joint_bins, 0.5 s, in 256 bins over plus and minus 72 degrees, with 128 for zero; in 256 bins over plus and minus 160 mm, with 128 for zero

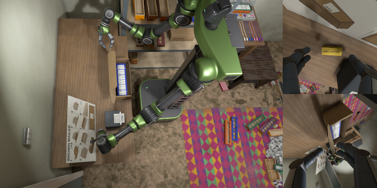R joints 20 21 96 42 -98 -154, 567 -220 996, -20 78 -60, -91 8 40, 34, tips 0 -26 145, 12 25 147, -12 25 147. L joints 30 40 54 38 -103 83, 619 463 860, -6 0 -100, 28 -96 -2, 99, tips 0 59 145, 12 -58 147, -12 -58 147. Torso joints 628. Base. Camera 562 626 2367, -15 -31 -94, -99 9 13

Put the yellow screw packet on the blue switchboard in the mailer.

128 128 127 129 128 128 69 128 128 128 128 128 128 128 128 128 128 128 129 128 128 128 202 128 128 128 128 128 128 128 128 128 128 128 128 128
